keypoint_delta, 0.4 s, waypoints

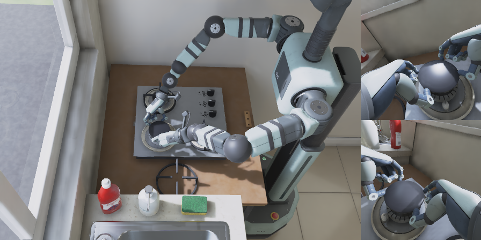R -20 1328 914, 21 83 -52, -93 0 -38, 29, tips 10 12 90, 12 71 91, 6 37 57, -9 35 51. L 6 1329 848, -20 84 50, 93 0 37, 29, tips 13 -11 91, 13 -68 91, 5 -37 62, -8 -34 56. Base. Camera 1429, 5 81 58, 100 -6 0

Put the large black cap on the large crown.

R503502494488498494516498505t504503500i500493499m500500500r500500500 L499499506495500500503500504t505500499i501503500m500500499r500500499 B500500500
